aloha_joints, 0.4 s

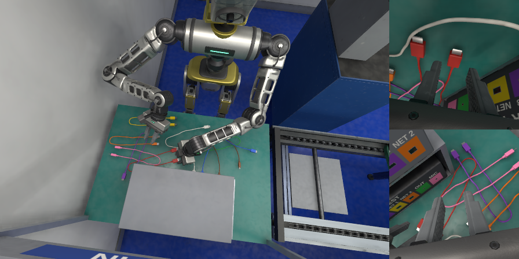R joints 49 51 -56 129 29 -104 83, 450 -245 194, 58 -28 -77, -43 -90 0, 27. L joints 52 0 -65 68 50 -70 170, 489 -115 50, 16 -39 -91, 92 39 0, 35. Torso joints 455. Base. Camera 667 -42 971, -35 -1 -94, -14 99 4
[0.907, -0.005, -1.139, 1.184, 0.874, -1.215, 2.973, 0.32, 0.859, 0.882, -0.985, 2.256, 0.507, -1.818, 1.448, 0.24, 0.455, 0.000, 0.000, 0.000]

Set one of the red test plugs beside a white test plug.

[0.897, -0.033, -1.134, 1.111, 0.882, -1.183, 2.943, 0.25, 0.859, 0.882, -0.985, 2.256, 0.507, -1.818, 1.447, 0.24, 0.455, 0.000, 0.000, 0.000]
